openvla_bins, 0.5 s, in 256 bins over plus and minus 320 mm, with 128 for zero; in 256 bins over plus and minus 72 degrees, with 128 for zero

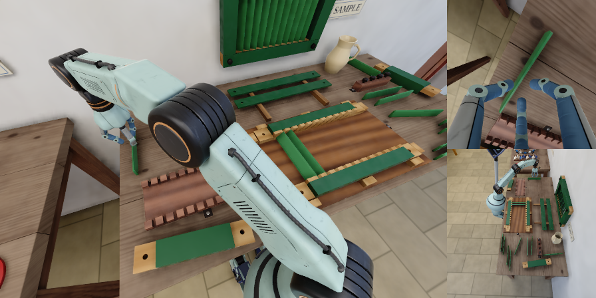R -338 -36 586, -1 58 81, 94 -27 21, 32, tips 0 -24 147, 21 12 147, -21 12 146. Base. Head -20 54. Camera 520, 0 -58 -81

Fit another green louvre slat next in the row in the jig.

128 137 140 128 128 128 58 128 128 128 128 128 128 128 128 128 128 128 128 128 128
